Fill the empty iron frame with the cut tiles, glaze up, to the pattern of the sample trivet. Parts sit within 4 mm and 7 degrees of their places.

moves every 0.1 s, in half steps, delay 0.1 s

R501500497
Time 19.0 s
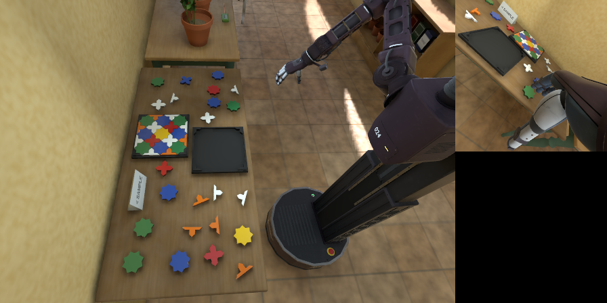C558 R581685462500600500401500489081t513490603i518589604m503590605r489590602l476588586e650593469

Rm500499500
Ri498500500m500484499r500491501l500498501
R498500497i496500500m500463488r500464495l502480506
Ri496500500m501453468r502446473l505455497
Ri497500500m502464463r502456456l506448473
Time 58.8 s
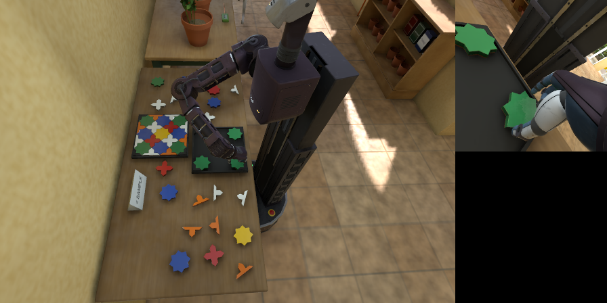C558 R523733389500600500593500537040t513504605i513576605m505537562r492533555l482533550e466669432

R426500565500558500500t500502500i500498500m500500501l500500501
R417500574500566500500i500501499m500500501r500500501l500500501e492472653
R413500576500568500500t500501499i500498499e509466652
R412500577502570499500
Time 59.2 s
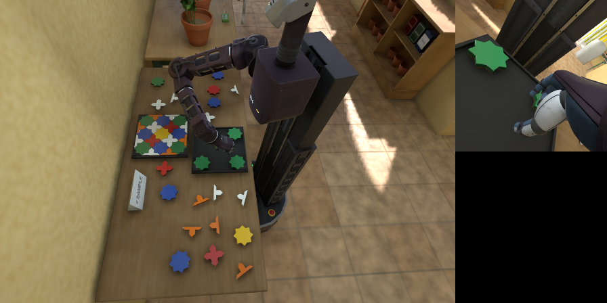C558 R509733401500600500600500499034t513507605i513572606m505537563r492534555l482533551e464666456

R413500576502568499500t500501500i500498500
R412500577501570502500t501513499i501487499m500500498r500500498l500500498
R412500577501570502500t500501500i500499500m500500499r499500500l500500499
R412500577500570500500i500502500
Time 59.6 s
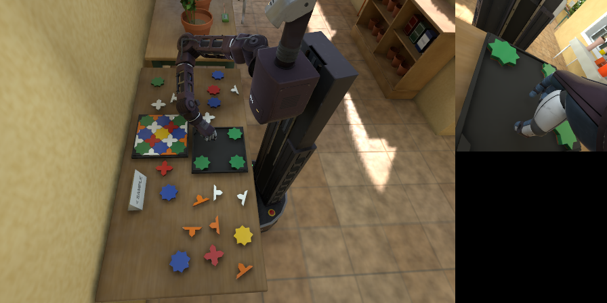C558 R489732418500600500586500448029t513511604i513567605m505537563r492534555l482533550e472659486

R412500574500568500500m500500501r500500501l500500501e549472568
R411500575501570502500
R411500575501570502500
R413500576501568502500
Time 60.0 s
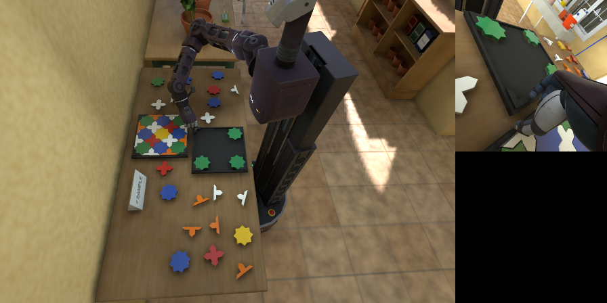C558 R466732437501600500541500409030t512510604i513569605m505537562r492534555l482533550e485653505

R412500577501568502500
R412500577500570500500
R412500574500570500500
R412500574501570502500
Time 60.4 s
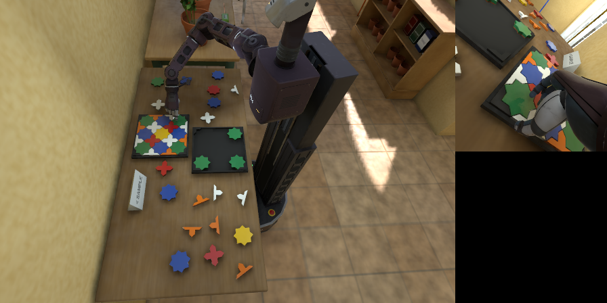C558 R449733452501600499496500400030t512510604i513569605m505537563r492534556l482533550e490652509

R417504571501566502500e500496500
R421510566501562502500e490500492
R434514553501550502500
R457516533503532501500
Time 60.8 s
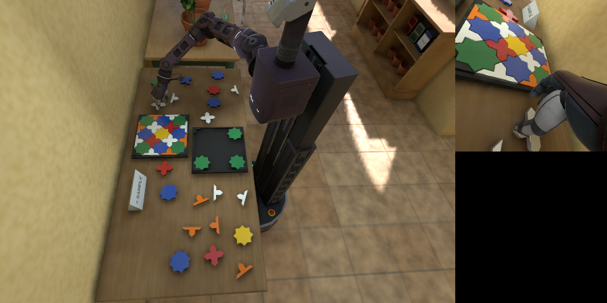C558 R428734470500600499444500417030t512510604i513569605m505537563r492534556l482533550e489652508

R479514516503518501500
hold
hold
hold
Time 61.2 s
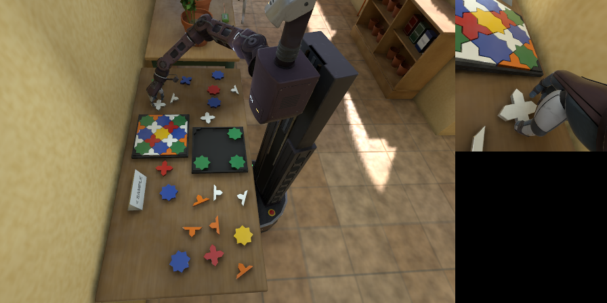C558 R423736474500600500434500424030t512510604i513569605m505537563r492534556l482533550e488653507

R501500497500500500500
hold
hold
R503498498
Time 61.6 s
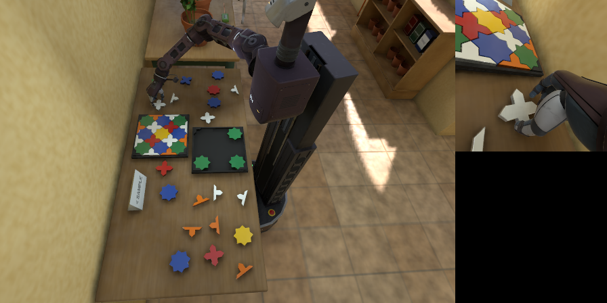C558 R423737474500600500434500424030t512510604i513569605m505537563r492534556l482533550e488653507

R503500498
R502510499
R501518497t500506500i500495500
R501518497
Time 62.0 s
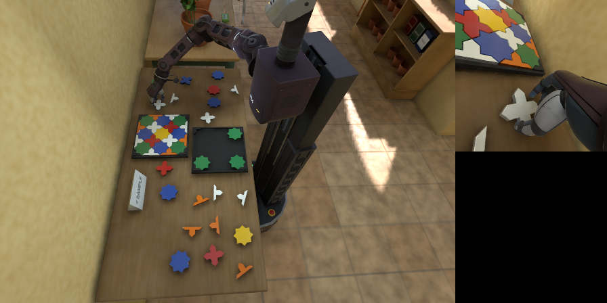C558 R423738474500600500435500424030t512510604i513569605m505537563r492534556l482533550e488654507

R502514496i500495500
Rt500504500i500495500
R502500499t500505499i500494499m500500499l500500499
Rt501513498i501487498m500500497r500500498l501500498
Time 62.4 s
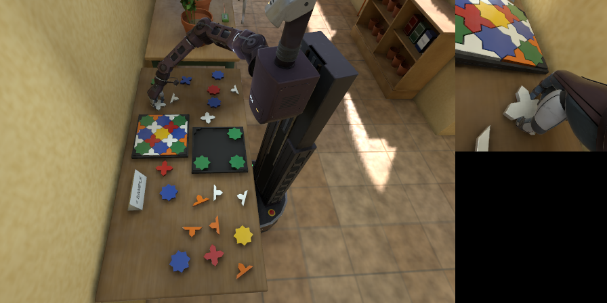C558 R423741474500600500435500424021t512516604i513562605m505537562r492534555l482533550e487656506

Rt501511498i501489498
Rt501512498i501488498m500500497r500500497l501500498
Rt501512498m500500497l501500498
Rr500500498
R502496499m500500497r500500498l500500498
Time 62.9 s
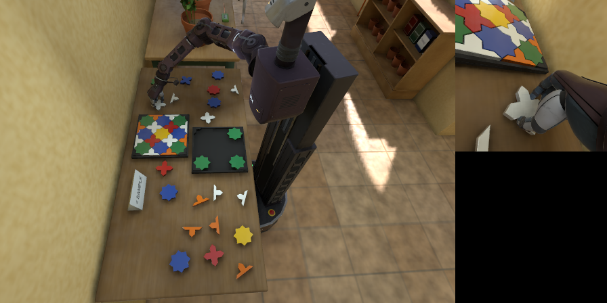C558 R423741473500600500435500424019t512517604i512561605m505537558r492534552l483533547e487656506

Rt501510498i502490498r500500498l500500498
Ri501491498m500500498r500500498
R502498496t500508499i501492499m500500498r500500498l500500498
Rm500500498r500500498l500501498
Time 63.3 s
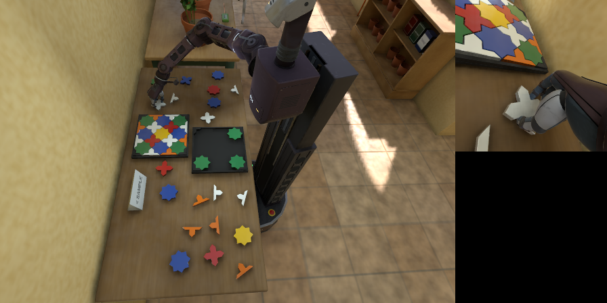C558 R424741473500600500435500424019t513517604i513562605m505537555r492534550l482533545e487656506

R502492499m500501498r500501498
R502480499i501492499
R507470493500496500500t501507499i501493499l500501500
R515464483500490500500t501505499i501494499m500500501r499501500
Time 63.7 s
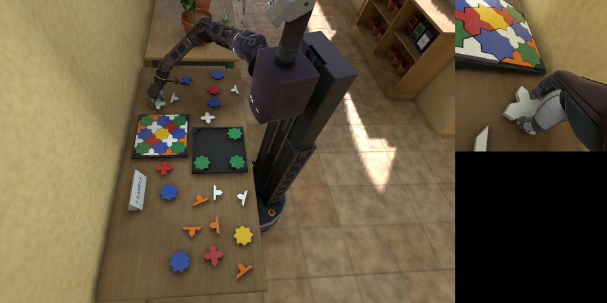C558 R424737473500600500435500424020t512517605i513562605m505538553r492534548l482534543e488653507

R532466465500482500500t501506499
R551472443500470500500l500500501
R566482426500460500500t500509498i500492498
R574492416499454498500t501511498i501490498l500500499e497492499
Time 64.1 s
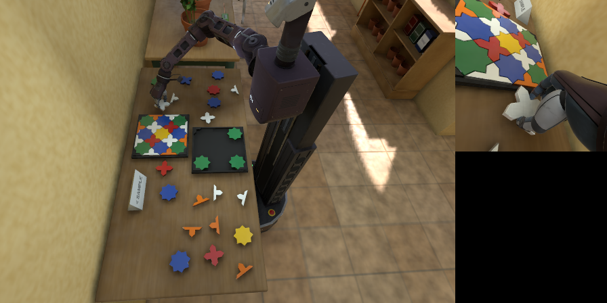C558 R434731462500600500453500412020t513517604i513562605m505538554r491535548l482534544e490650510

R579498413499450498500t501513497i501488497m500500499r500501499e487496492
R581498411500450500500t501516496i502484496
R582500410500450500500t501517496
R581498411499450498500t501517496i502483496
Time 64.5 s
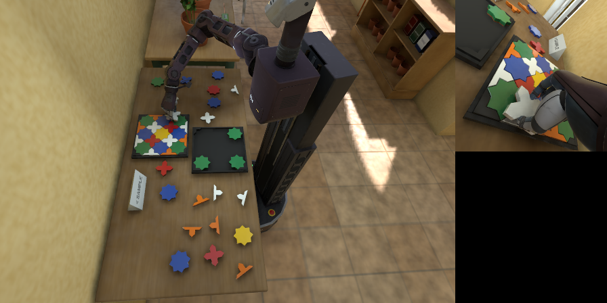C558 R451731444499600500488500401019t512518604i513561605m505538553r491536548l482535543e487650508

R581498411499450498500
R578500411500450500500
R579500413500450500500t501515497i502485497m500500499r500500499l500501500e454512451
R581498411499452498500t501514497i502486497e449512440
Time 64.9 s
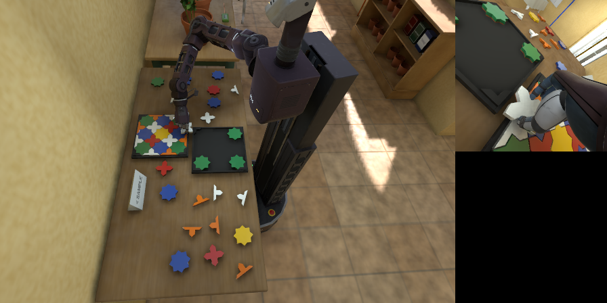C558 R469731425499600500527500404019t512518604i512561605m505538553r491536547l482535543e479653499

R579498413499452498500t501513497i502487497
R579498413500452500500t501511498i502489498
R577500416500454500500t501509498i501490498
R573504421500456500500i501491498
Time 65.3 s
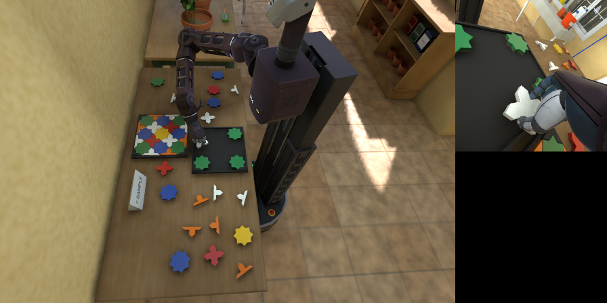C558 R486731406500600500559500420019t512518604i513561605m505538552r491536547l481536543e469657482

R557506437500464500500i500491498e470516417
R539506458500476500500t501511498i501490498
R521504477499488498500t501515497i501486497
R509502492t501516496i502484496
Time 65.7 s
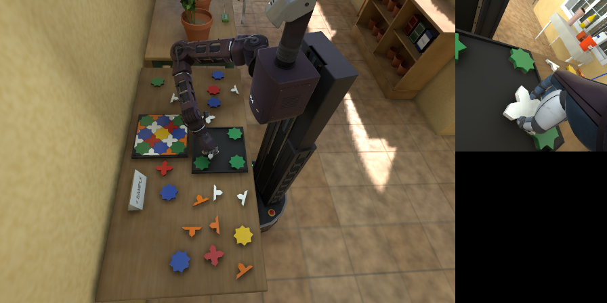C558 R495733397500600500574500432019t512517604i513561605m505538552r491536547l481536543e464660469

hold
R502498499500500500500t501515497i502485497
Rt501514497
R502506499t501513497i502486497
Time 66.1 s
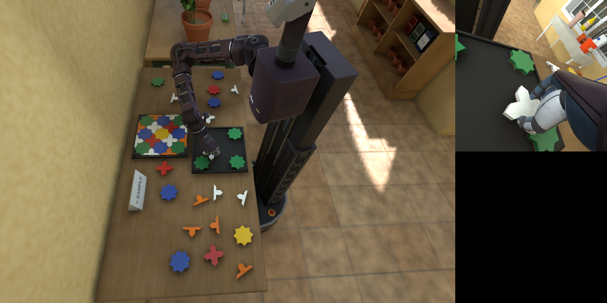C558 R495733396500600500574500433019t512518604i513561605m505538552r491536547l481536543e464661468

R502516499t501512498i501488497
R502520499t501510499i501490498
R499516496t501508499i501491498
R497510495i501493499m500500501
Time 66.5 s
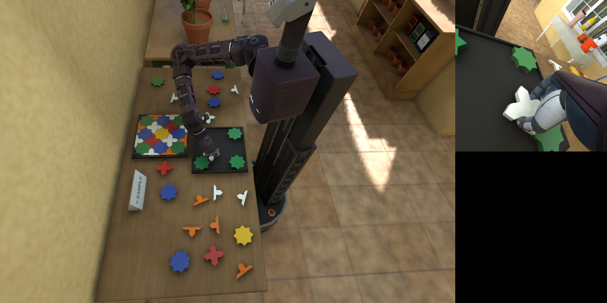C558 R495737396501600500574500433020t512517605i513561605m505538552r491536547l481536543e465663467

R498504494t500507499i500494499r500500501l501499501
R499502496t500503500i500497500
Rt499500500i500499500m500500499r500500499l500501500
Rt500498500i500502500m500500499r500500499l500501499
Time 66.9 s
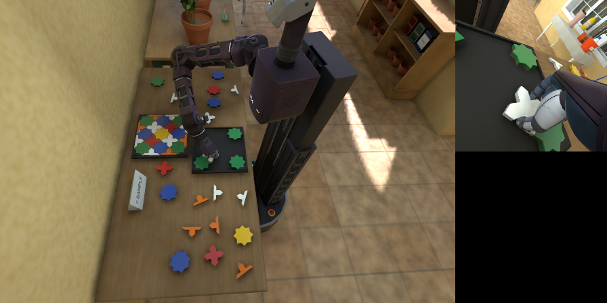C558 R495737395501600500574499433021t512516605i513562606m505538553r491536548l482535543e465663467

R502500499t500496500i500504500
Rt500494500i500506500m500499502r500500501l500499502
Rm500499506r500497503
Rt500498500i500502500m500499507r500498505l500499503
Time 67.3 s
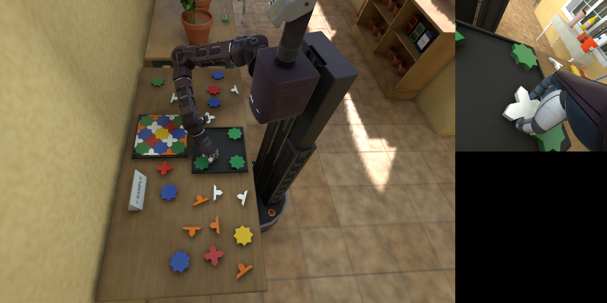C558 R495737395500600500574500433028t512511605i513567606m505537555r492535548l481535544e465663467

Rm500499506r500499503l501498504
Rm500500504r500500502l500499503
Rm500501503r500501503
Rm500501502l500500501
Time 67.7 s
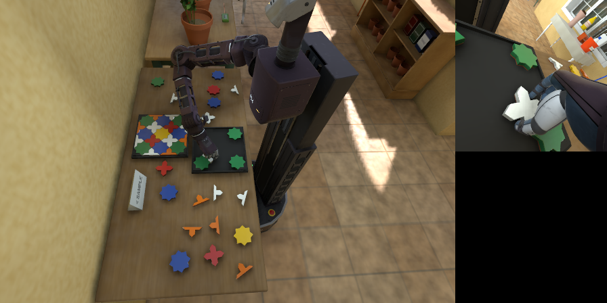C558 R495737395500600500574500433028t512511605i513567606m505536561r492534552l481533548e465663467

Rr500501503l501500501
Rr500500502l501500501
R502492499l500500501
R502480499l500500501
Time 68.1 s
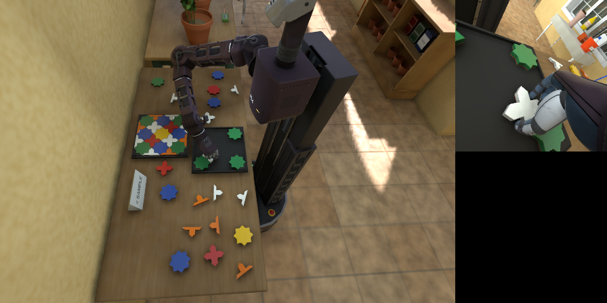C558 R495737395501600500574500433029t512511605i513567606m505537562r492534555l482533549e465663467

R498476504500504500500t501488500i500512500
R491480515500512500500t501487500i500514500
R478486536500528500500
R463494560500546500500
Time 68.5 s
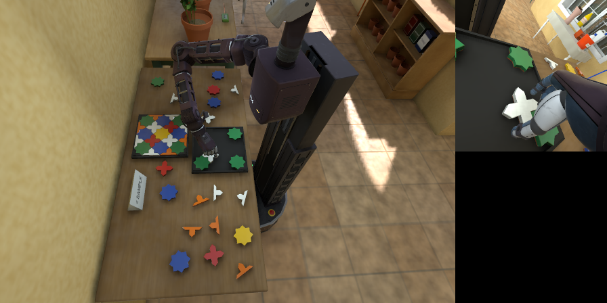C558 R493733398500600500569500428045t513501605i513579606m505537562r492534555l482533549e465661470

R451500582500560500500
R444500594500568500500e561474611
R441500596501572502500
R441500596503572501500
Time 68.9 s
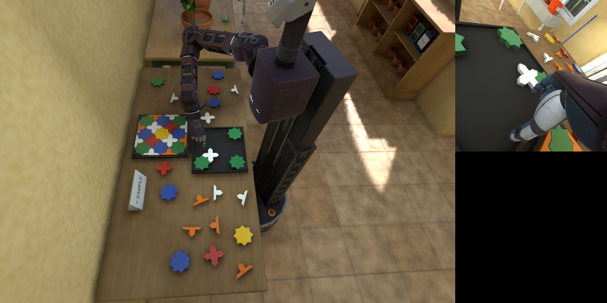C558 R479733419500600500522500403049t513498605i513581606m505537562r492534555l482533549e478655498

R439500597502572499500
R438500598500574500500
R438500598501574502500
R439500597501572502500
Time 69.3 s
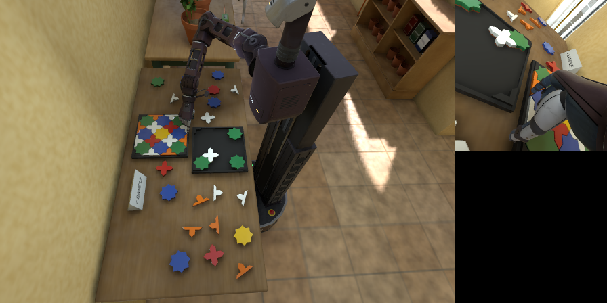C558 R465732441500600500467500405049t513498605i513581606m505537562r492534555l482533549e494650512

R438500598500572500500
R438500595500572500500
R438500598503574501500
R438500598503574501500
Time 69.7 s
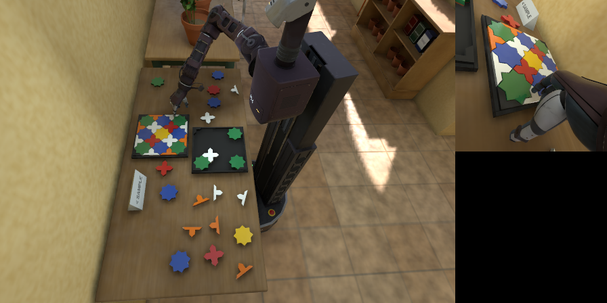C558 R453733460501600500427500432049t513498605i513581606m505537562r492534555l482533549e501648517

R438500595500574500500
R436498596500574500500
R436500596501574502500
R436500596501574502500
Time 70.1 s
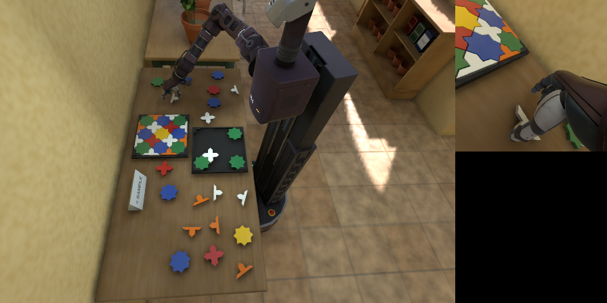C558 R437732485500600499401500488049t513498605i513581606m505537562r492534555l482533549e503646518

R437500594503574501500
R437500594502574499500e466516481
R439504590500570500500
R442510583503566501500
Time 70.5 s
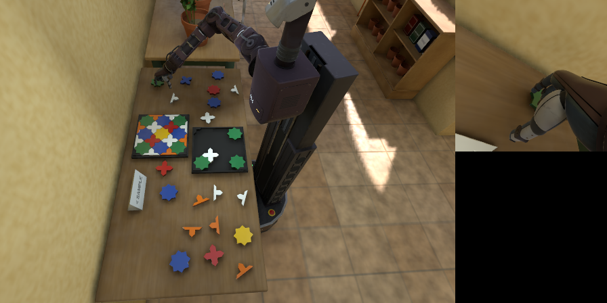C558 R423733506500600499409501541049t513498605i513581606m505537562r492534555l482533549e497649514

R456516567503554501500
R470516541502534499500
R484512520502518499500
R495506503501508502500
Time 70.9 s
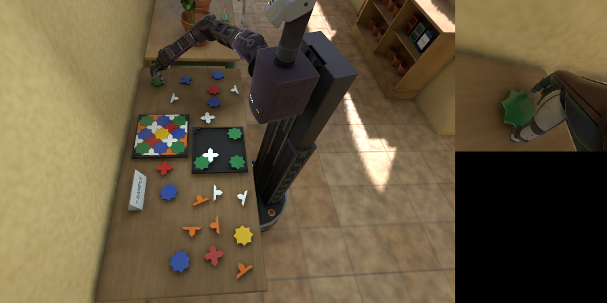C558 R416736517501600499424501565049t513498605i513581606m505537562r492534555l482533549e492654510

hold
hold
hold
hold
R501510497
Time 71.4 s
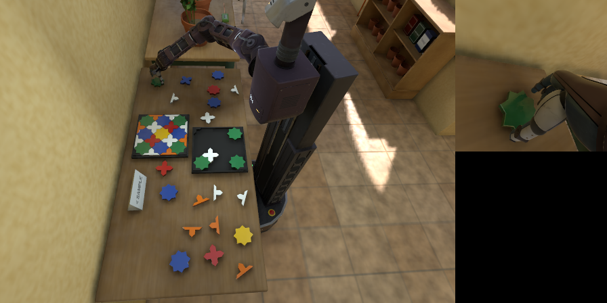C558 R416736517500600500425500566049t513498605i513581606m505537562r492534555l482533549e491655509

R499520496t500504500i500496500l501499501
R499520496
R502514499
R502506499t500503500i500497500
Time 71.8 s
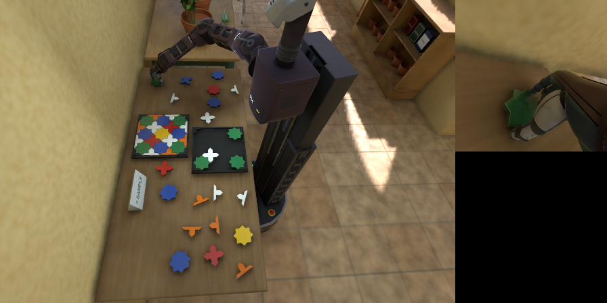C558 R416740517500600500425500566043t513501605i513578606m505537562r492534555l482533550e489658507

Rt500503500i500497500
Ri500497500
Rt500503500i500497500
Rt500505500i500495500l500500499
Rt500516499i501484499m500500498r500500498l500500498
R501496497t501527497i502473497m500500497
R501484497t501528496i502472496r500500498l501500498
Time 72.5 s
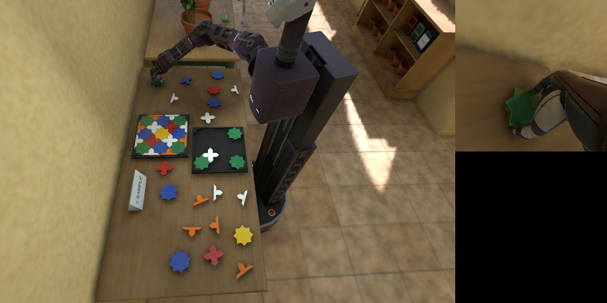C558 R416741517500600500425500566037t513505605i513573605m505537561r492534554l482533549e489658507

R502468499t502530495i503470495m500500497r500500498l501500498
R502456499r500500498
R503452498t502528495i503472495m500500497r500500498l500500498
R503458498t501526496i501474496r500500498l500500498
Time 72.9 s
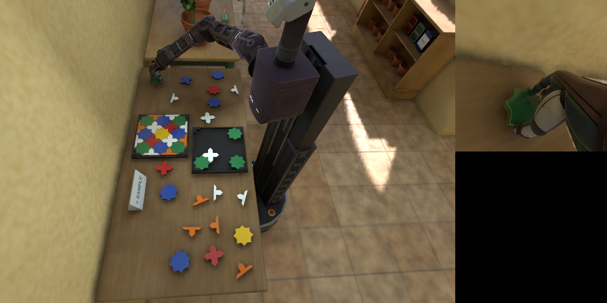C558 R416734517500600500425500566036t513506605i514573606m505537558r492534552l483533547e491655509

R502468499t502523497i501476497m500500497r500500498
R502480499t501519498i500481498r500500498l500500498
Rt502515499i501485499m500500498r500500498l500501498
Rt501512500i501488500m500501498r500501498
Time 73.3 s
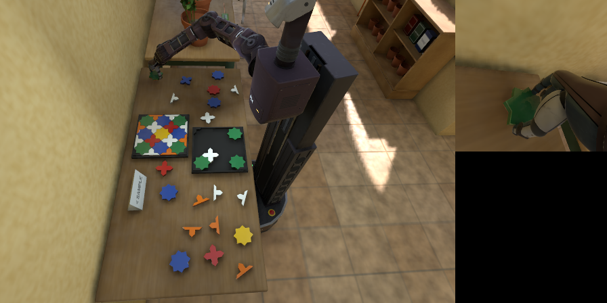C558 R416728517500600500425500566037t513505605i513573605m505537555r492534550l482533545e493652511

Rt501510500i501489500
Rt500510500i500490500r500501499l500501499
Rt500516499i500484499 B499505499
Rt501525497i502476497r499501499l500501500 B497514496
Rt501528496i502473496 B495525493
